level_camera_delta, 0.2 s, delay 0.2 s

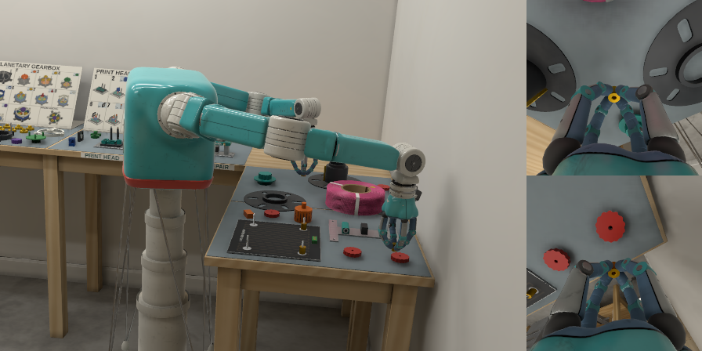R 357 546 1357, 1 100 0, 12 0 -99, 9, tips 0 -12 123, 11 0 123, 0 11 124, -12 0 123. L 170 540 1946, 2 100 0, -1 0 -100, 9, tips 0 12 122, 12 0 123, 0 -11 123, -10 0 123. Base. Camera 1471, 2 28 96, 100 -6 0

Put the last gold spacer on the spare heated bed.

R500500500500500500491t500514492i480500488m500479487r519500488 L464456456492500481491t500486492i476499485m500523484r525499483 B500500500
